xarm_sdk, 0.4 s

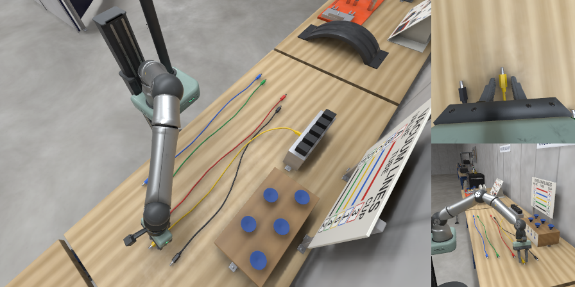R 550 -463 15, -2 -37 -93, -100 7 0, 34. Base. Camera 793 -344 822, -37 34 -86, 74 67 -6
arm.set_servo_cartesian([550.0, -463.4, 15.5, 180.0, -21.8, -93.8])
arm.set_gripper_position(259)
base.move(0.0, 0.0, 0.0)

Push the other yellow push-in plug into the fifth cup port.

arm.set_servo_cartesian([550.0, -463.4, 15.6, 180.0, -21.8, -93.8])
arm.set_gripper_position(0)
